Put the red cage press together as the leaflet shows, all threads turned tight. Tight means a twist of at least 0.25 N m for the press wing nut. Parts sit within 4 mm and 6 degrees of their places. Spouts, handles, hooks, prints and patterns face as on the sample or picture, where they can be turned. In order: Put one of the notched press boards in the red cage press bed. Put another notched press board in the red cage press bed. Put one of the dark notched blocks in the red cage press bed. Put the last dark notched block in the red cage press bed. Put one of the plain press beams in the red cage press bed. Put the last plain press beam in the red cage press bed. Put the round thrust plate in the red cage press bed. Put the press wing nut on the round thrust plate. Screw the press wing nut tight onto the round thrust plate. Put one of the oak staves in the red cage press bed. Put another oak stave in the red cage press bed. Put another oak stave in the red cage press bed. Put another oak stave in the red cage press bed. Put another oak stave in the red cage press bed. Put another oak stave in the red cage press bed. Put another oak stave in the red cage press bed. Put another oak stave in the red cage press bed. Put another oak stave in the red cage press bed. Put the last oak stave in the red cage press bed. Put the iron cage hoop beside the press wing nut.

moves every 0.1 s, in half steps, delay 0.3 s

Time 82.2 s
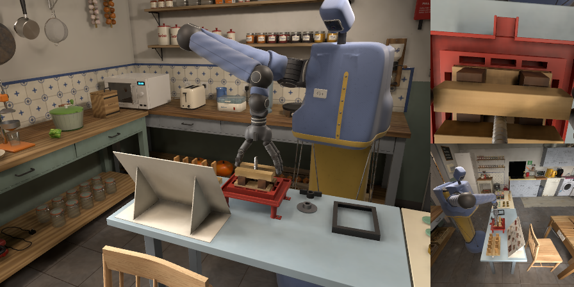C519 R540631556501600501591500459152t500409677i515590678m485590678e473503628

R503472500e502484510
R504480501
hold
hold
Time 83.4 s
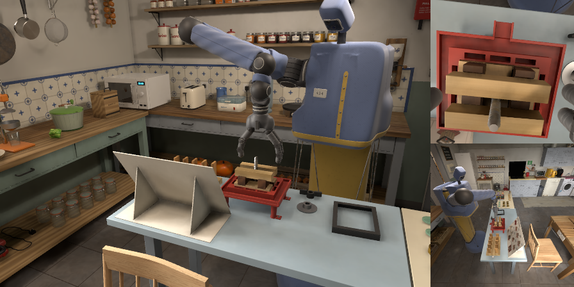C519 R542617555501600501593500464134t500421677i515577678m485577679e475496631

R616492449500468500500t500507500i500488500m500489500e560486399
R615510451498466499500t500508500i500488500m500489500e564500394
R611528455498466499500t500508500i500488500m500489500e560514396
R594558464498466499500t500509499i500488497m500488499e552532402
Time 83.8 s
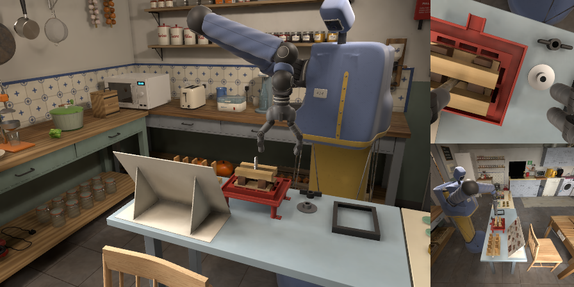C519 R562610546500600501598500483110t500429677i515562678m485563678e486486616

R574586471498466499500t500509499i500488491m500488494
R545608481498468499500t500510500i500487485m500488488
R521618491498470499500t500510501m500488484e504582443
R507612498497474497500t500511495i500496493m500496493e494580461
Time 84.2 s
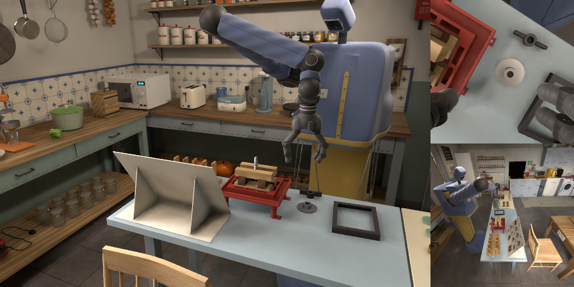C519 R583618537500600501600500507085t500440676i515546676m485549677e500487593

R502598501497478500500t500512489i500498496m500497494e496568468
R500580503497484500500t500512485e497558476
R503562503497488500500t500510491i500498498m500498498
R503542503t500510500i500494497m500493497
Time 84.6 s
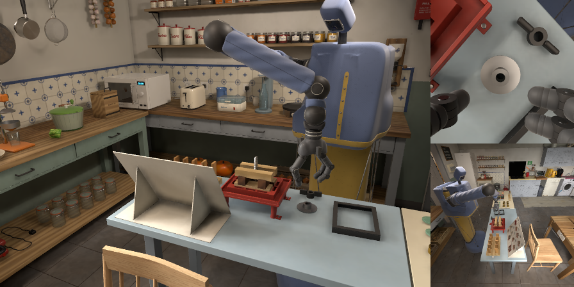C519 R587642535500600501596499528059t500454674i515535662m485536663e504502579

R502526501500496500500t500499501i500501500m500500499
R500512500500498500500t500499496i500501500m500500499
Rt500496497i500503501m500503501
Rt500499496
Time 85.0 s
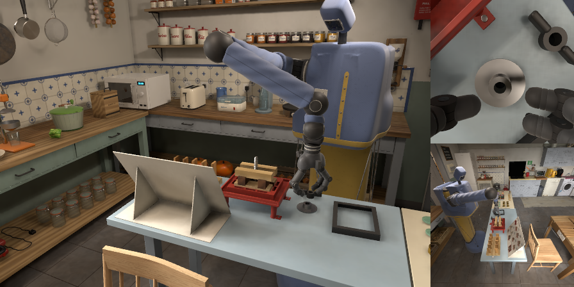C519 R587654535500600500594500535041t500467664i515531659m485531659e504512574

hold
R503498500t500503498i500498500m500498500
R502506501t500502500
R499518502t500502500
R499530502
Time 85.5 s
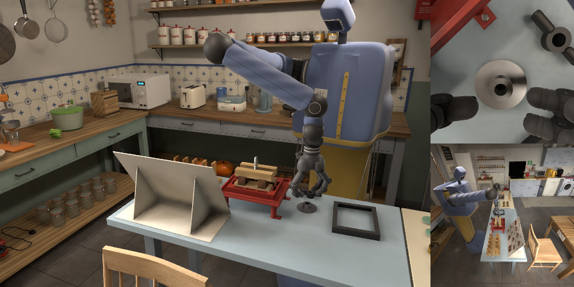C519 R587655535500600500593500536047t500464659i515534660m485533660e504513574

R500536500
R502538501
R502536501
R503526500e501522493
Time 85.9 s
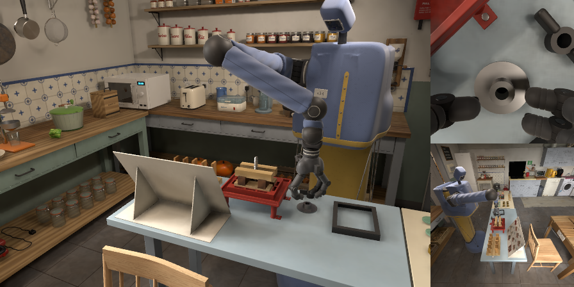C519 R587659535500600500593500536042t500466659i515532660m485532660e503516573

R503516500e501510496
hold
R504500501
hold
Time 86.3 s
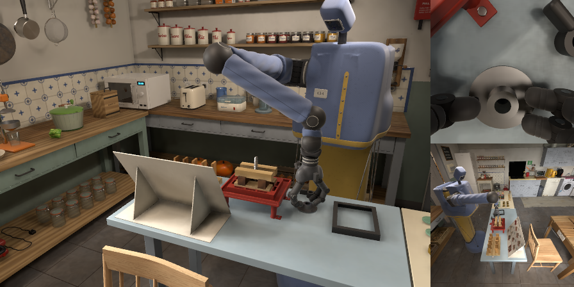C519 R586666536500600501593500536042t500467659i515532660m485531660e504522571

hold
Rt500509500i500492500m500492500
Rt500513500i500488500m500488500
Rt500511500i500488500m500488500
R502498501t500496500i500501500m500501500
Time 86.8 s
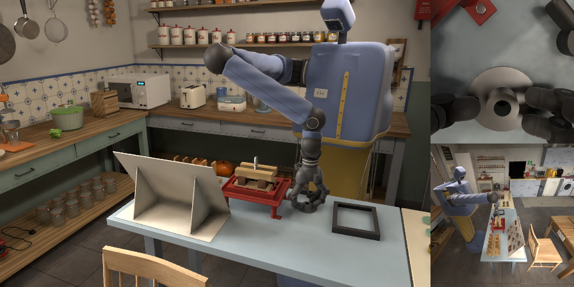C519 R586667536500600500593500536042t500467659i515532660m485531660e504522571

Rt500499497i500499498m500500498
Rt500508493i500494495m500494495
Rt500514492i500489494m500488494
Rt500511495m500490496
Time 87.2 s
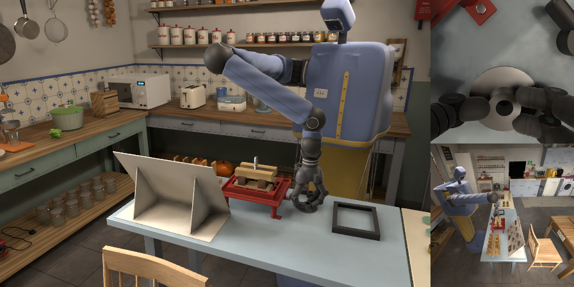C519 R586667535500600500593500536025t500475659i515523660m485522661e504522571

Rt500510497i500490497m500490497
hold
Rt500510496
Rt500512494i500488495m500488495
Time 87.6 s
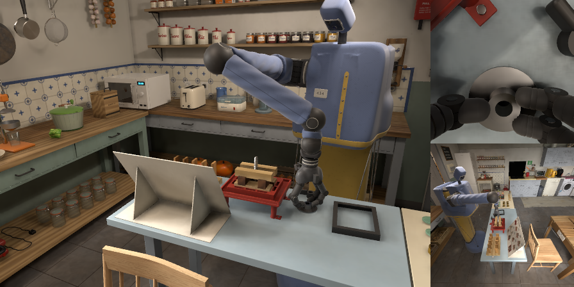C519 R586667536500600500593500536022t500477656i515522658m485522658e504522571

R503492500t500514493i500487494m500487494
R503478500t500516492i500485493m500486493
R503450500
R502418501
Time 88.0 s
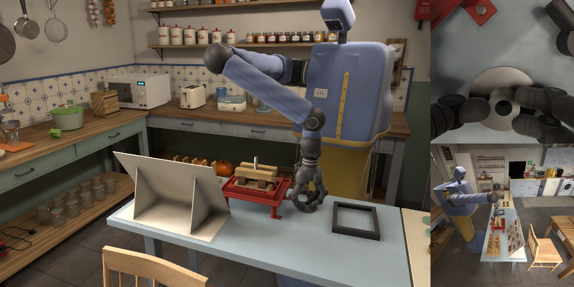C519 R586667536500600500593500536022t500477657i515522659m485521660e504522571

R496392505m500485492e492422538
R488376505e487408552
R471372509e477408570
R449380514e463420587
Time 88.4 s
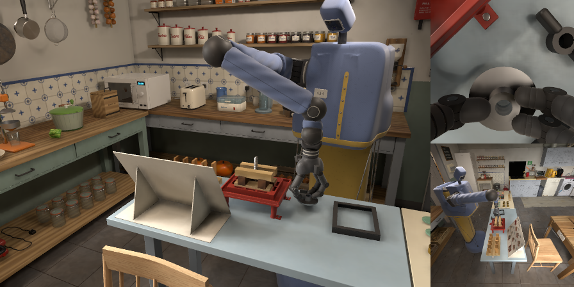C519 R586655536500600500593500536022t500477657i515522660m485521660e503516574

R426394519e452434600
R408410525e445450611
R397422528e444462615
R392432529e449468616
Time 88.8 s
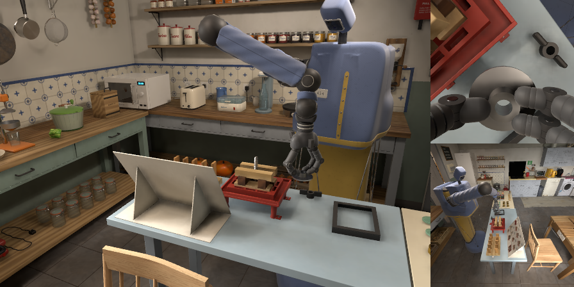C519 R578630538500600500593500536022t500477657i515522660m485521660e499497588

R392440529e454478610
R399450527e459488601
R411466524e467498582
R428490520e474508559
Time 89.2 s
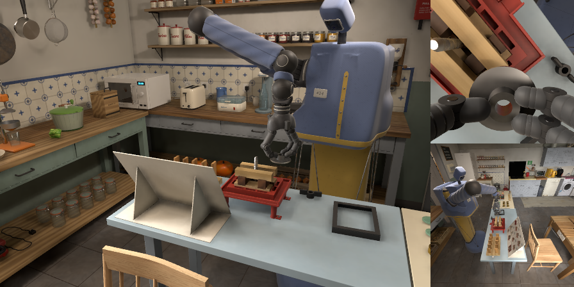C519 R556615544501600500593499536022t500477657i515522660m485521660e487487612

R451508514e482514534
R476516506502500501500
R493512502
R500504500
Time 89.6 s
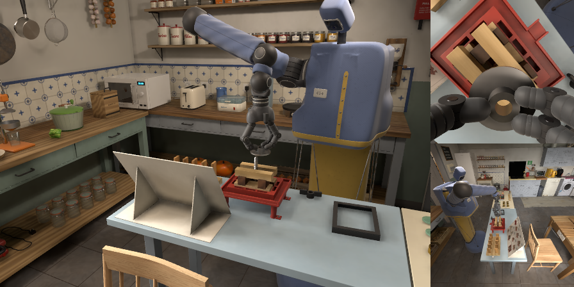C519 R539611548501600500593499536022t500477657i515522660m485521660e480486630

hold
hold
R502508504502500501500
R502520504
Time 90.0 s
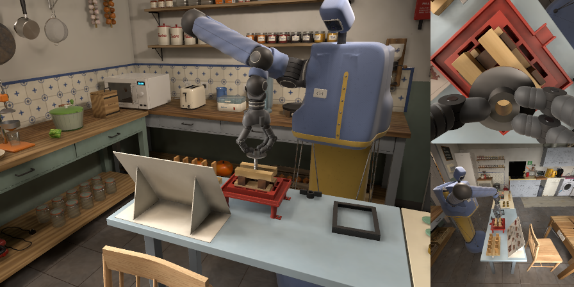C519 R537613549501600501593499536022t500477657i515522660m485521660e478488631

R502532504502500501500
R502536501
R503540503
R504538501e492524488
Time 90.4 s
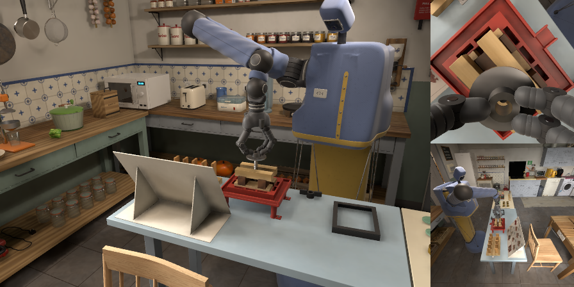C519 R536616549500600501593499536022t500477657i515522660m485521660e478489630

R504530501e495518490
R504518501
R503508500
hold
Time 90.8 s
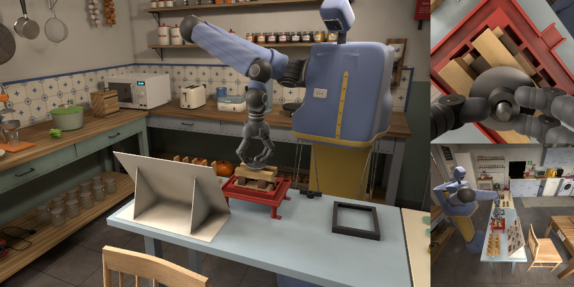C519 R536625550500600502593499536022t500477657i515522660m485521660e477494627

hold
hold
Rt500508497i500492496m500492497
Rt500500501i500499500m500499500
Rt500498500i500502500m500501500
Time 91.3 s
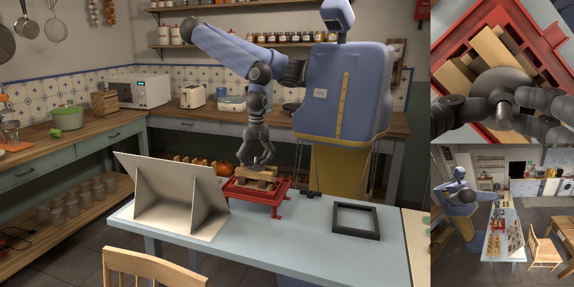C519 R536627550500600502593499536023t500476658i515522660m485521660e477496626

Rt500497500i500503500m500503500
Rt500496500i500504500m500504500
Rt500493500i500507500m500508500
Rt500495500
R504498501
Rt500499501
hold
R502492501
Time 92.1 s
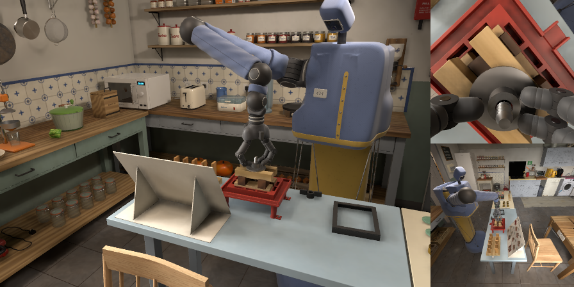C519 R536628550500600502593499536036t500469658i515529660m485528660e477496626

R502480501
R503468500
R504458501
R504460501
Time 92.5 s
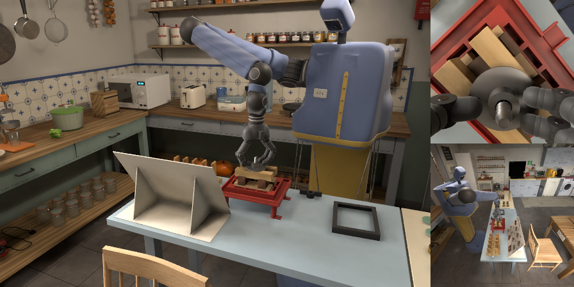C519 R536627550500600502593499536039t500468659i515530660m485530660e477496626

R504468501
R503482500
hold
hold
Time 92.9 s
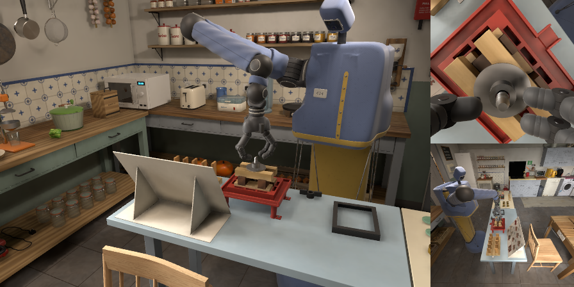C519 R537619550500600501593499536039t500468659i515530660m485530660e477492628

hold
hold
Rt500498502i500502502m500502502
Rt500485513i500515512m500515512
Rt500465519i500537519m500537519
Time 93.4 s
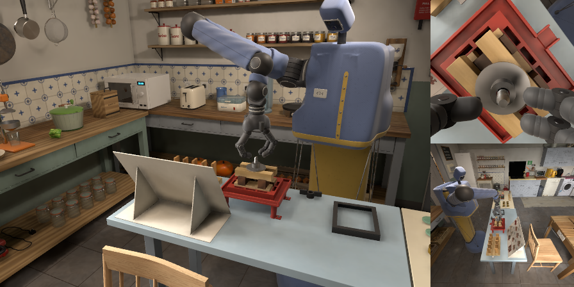C519 R536618550500600502593499536039t500468659i515530660m485530660e478491629

Rt500454515i500545515m500545515
Rt500461505i500537505m500537505
Rt500478499
Rt500488497i500513498m500513498
hold
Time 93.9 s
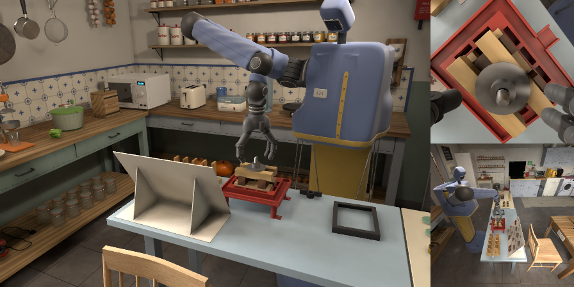C519 R536618550500600502593499536109t500434678i515566679m485566679e478491629

hold
Rt500498500
R503492500t500508500i500493500m500493500
R504480501t500513500i500487500m500487500e504488508
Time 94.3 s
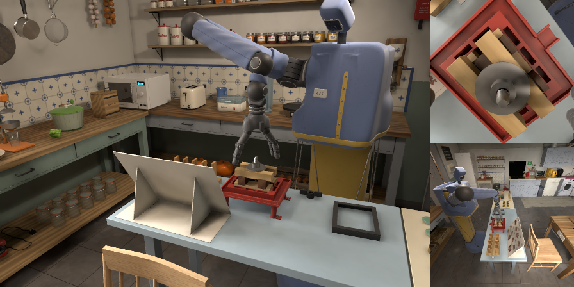C519 R536618550500600502593499536152t500410677i515590678m485590678e478491629

R510466503500496500500t500512500i500488500m500488500
R527452505500490500500t500509500i500489500m500489500
R549450507500482500500t500507500i500489500m500488500
R580470510500476500500t500506500i500489500m500488500
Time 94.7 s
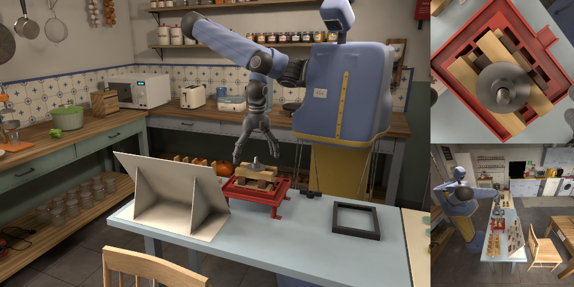C519 R536617550500600502593499536144t500417677i515583678m485583678e478490630

R606498514500472500500t500506500i500489500m500488500e531482448
R616522515500468500500t500506500i500489500m500488500e534492429
R616536515500464500500t500507500i500489500m500488500e535504419
R618542516498462499500t500508500i500488500m500488500e537514413
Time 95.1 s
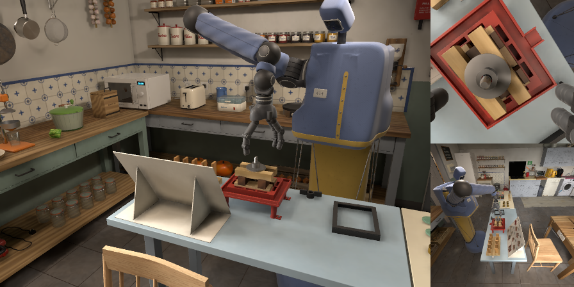C519 R546609551500600501589499546118t500427677i515568678m485568678e482484628

R614546518500462497500t500509500i500488500m500488500e542518410
R611552518500462497500t500509500i500488500m500488500
R602564516500462497500t500509500i500489500m500495500
R587578511498464499500t500509500i500495500m500495500
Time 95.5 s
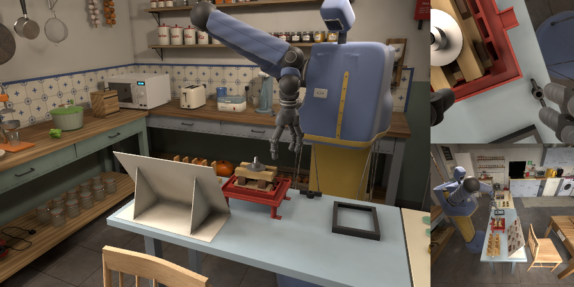C519 R569615554499600501574500567096t500435677i515555678m485553678e491483610

R569588509498468499500t500509500i500496500m500496500e538566412
R546590508498474499500t500511500e525570430
R527584505498478499500t500504499i500495499m500496499e510570448
R513568503498484499500t500501500i500499500m500499500
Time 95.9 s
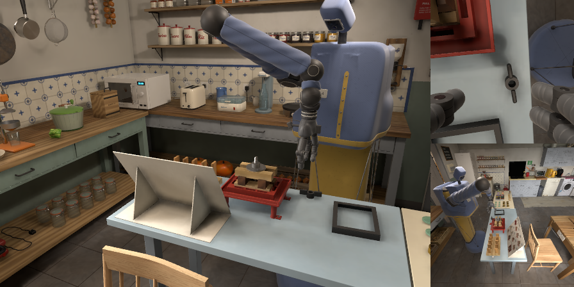C519 R590629557499600501553500585073t500447677i515542678m485543678e503490588

R506554502498488499500t500503500i500498500m500498500
R504536501t500514498i500492499m500491499
R503520500500496500500t500504500i500501500m500501500
Ri500503500m500503500
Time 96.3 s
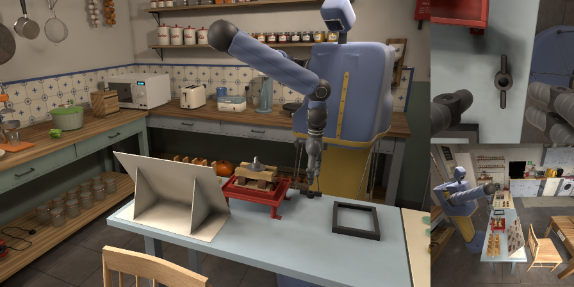C519 R597646558500600500539500592062t500454676i515539678m485539678e508503575

R503500500
hold
hold
R500512500t500505500i500495500m500496500
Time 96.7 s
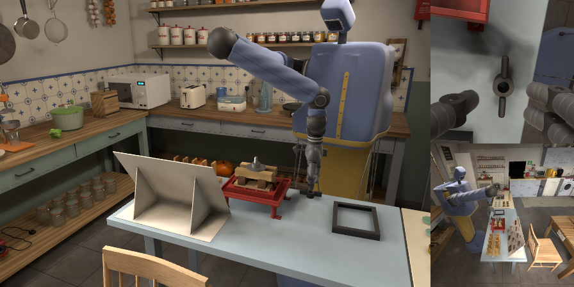C519 R597652558500600500535500594054t500461676i515538678m485538678e507508572

R499530502
R499544502t500505500m500496500e496538489
R500548500t500504500i500496500m500496500
R503540500i500499500m500499500
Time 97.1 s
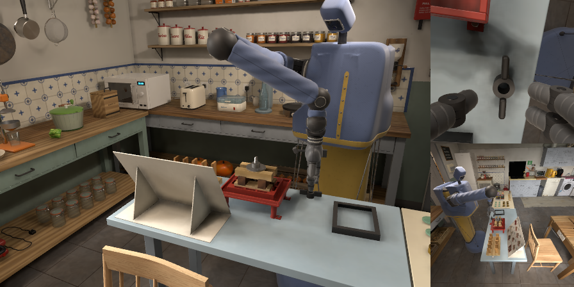C519 R597654558500600500535500594053t500462677i515537678m485537678e507509572

R504526501t500510498i500493499m500493499
R504512501t500503499i500499500m500499500
Rt500507498i500494499m500494499
R502498501t500496501i500501501m500501501
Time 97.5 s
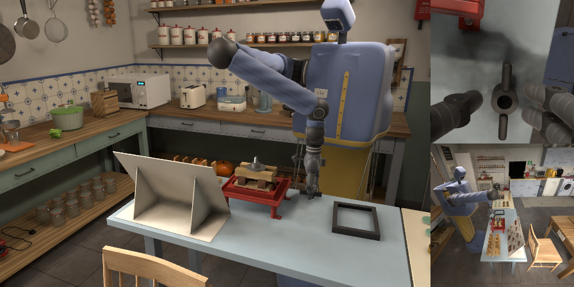C519 R596663558500600501535499594044t500467677i515533678m485534678e507517569

Rm500501501
hold
hold
Rt500508500i500491500m500492500
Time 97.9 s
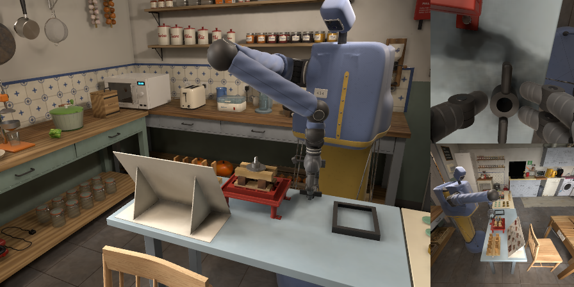C519 R596664558500600500535500594037t500471676i515530678m485530678e507519569

Rt500512500i500488500m500488500
Rt500512500i500487500m500488500
Rt500503499i500496499m500497499
Rt500513495i500490496m500491496
Rt500523489i500482492m500483493
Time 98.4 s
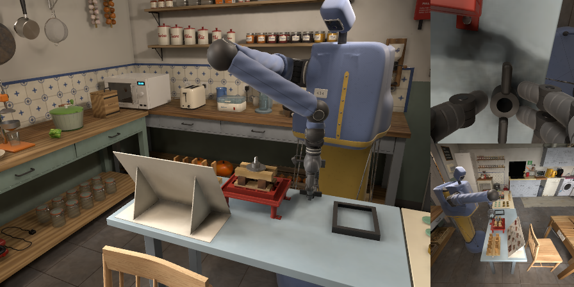C519 R596664558500600500535500594027t500475676i515524678m485525678e507519569

Rt500527487i500479491m500479492
Rt500527487i500479491m500479492
Rt500528487i500477491m500477491
Ri500477490
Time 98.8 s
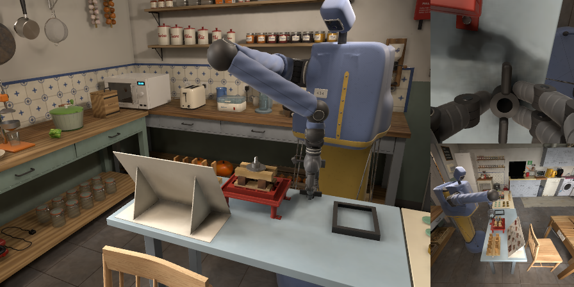C519 R596664558500600500535500594021t500478676i515521678m485522678e507519569

R503490500
R503478500
R503456500500498500500
R502432501500496500500e499440526
R497410500500494500500
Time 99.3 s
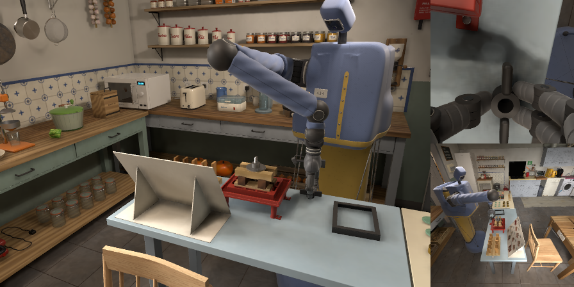C519 R596664558500600500535500594019t500479675i515521678m485521678e507519569

R488390498500492500500
R471384497500492500500e470410579
R451390493502490501500e461416593
R431406489502488501500e450434602
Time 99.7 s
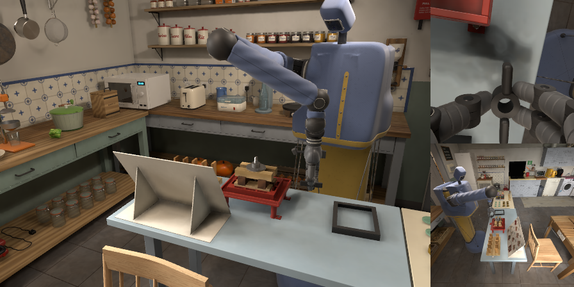C519 R596651558500600500533500595019t500479675i515521678m485521678e507507574

R414422484502488501500e439454609
R401436481500488500500e441468610
R395446482500488500500e445480605
R392450482502490501500e451486598
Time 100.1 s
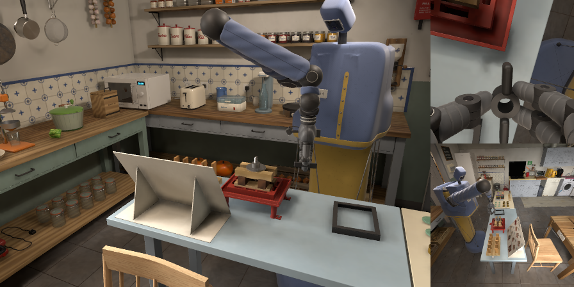C519 R586629557500600500526500597019t500479675i515521678m485521678e499490592

R395452482502490501500e461488590
R402458482502490501500e468490578
R411462485500492503500e476492566
R424472488500494503500e481498550
